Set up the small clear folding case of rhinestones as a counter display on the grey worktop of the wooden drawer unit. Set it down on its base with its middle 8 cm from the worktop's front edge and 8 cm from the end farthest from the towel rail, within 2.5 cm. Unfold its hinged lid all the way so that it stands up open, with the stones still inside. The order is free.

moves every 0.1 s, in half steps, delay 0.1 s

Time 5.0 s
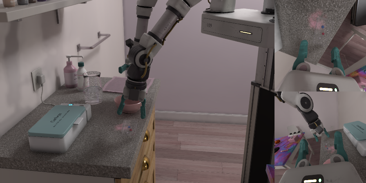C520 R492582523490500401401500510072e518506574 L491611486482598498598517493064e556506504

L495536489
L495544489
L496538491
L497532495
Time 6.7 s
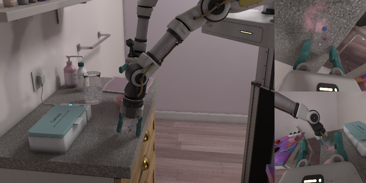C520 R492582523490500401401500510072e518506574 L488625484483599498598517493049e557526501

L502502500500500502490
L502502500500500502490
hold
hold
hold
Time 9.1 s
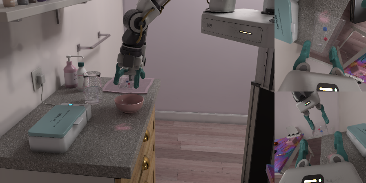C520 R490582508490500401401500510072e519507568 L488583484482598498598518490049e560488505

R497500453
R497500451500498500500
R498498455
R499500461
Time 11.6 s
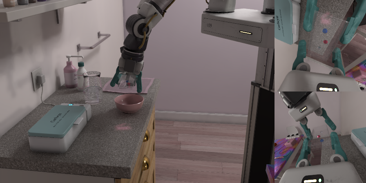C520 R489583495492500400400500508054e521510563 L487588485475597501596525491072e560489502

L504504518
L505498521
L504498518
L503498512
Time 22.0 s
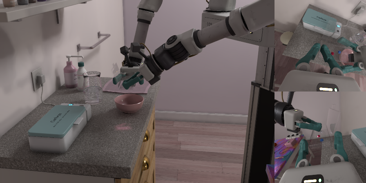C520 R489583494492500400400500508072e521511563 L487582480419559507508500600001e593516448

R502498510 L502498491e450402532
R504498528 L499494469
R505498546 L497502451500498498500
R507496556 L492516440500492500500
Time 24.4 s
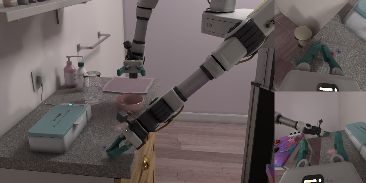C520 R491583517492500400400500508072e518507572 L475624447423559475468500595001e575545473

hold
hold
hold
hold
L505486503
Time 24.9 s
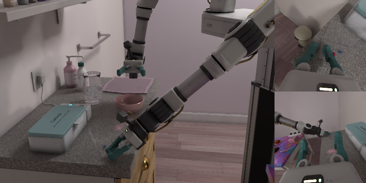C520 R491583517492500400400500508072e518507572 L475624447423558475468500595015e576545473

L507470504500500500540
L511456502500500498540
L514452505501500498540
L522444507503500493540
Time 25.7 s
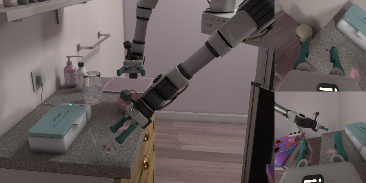C520 R491583517492500400400500508072e518507572 L482606450428566476468500595069e579516457

L531450511505500486500
L518470506502500491500
L509488504
hold
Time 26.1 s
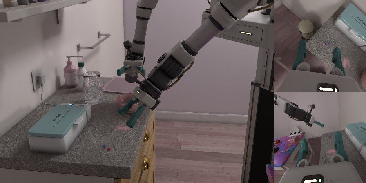C520 R491583517492500400400500508072e518507572 L488597452434571478468500595072e579506457

hold
hold
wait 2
L500498502
L501498504
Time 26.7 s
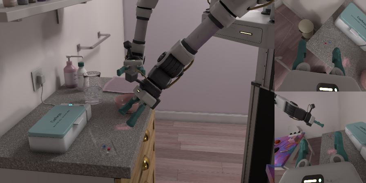C520 R491583517492500400400500508072e518507572 L488597452434572478468500595072e579506457

hold
hold
hold
hold
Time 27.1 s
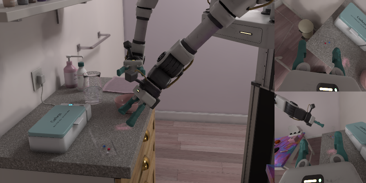C520 R491583517492500400400500508072e518507572 L487597452434572478468500595072e579506458

hold
hold
hold
hold
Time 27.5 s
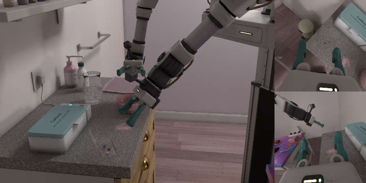C520 R491583517492500400400500508072e518507572 L487597452434572478468500595072e579506458

hold
hold
hold
hold
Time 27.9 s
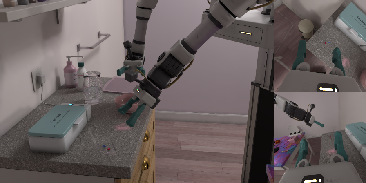C520 R491583517492500400400500508072e518507572 L487597452434572478468500595072e579506458

done
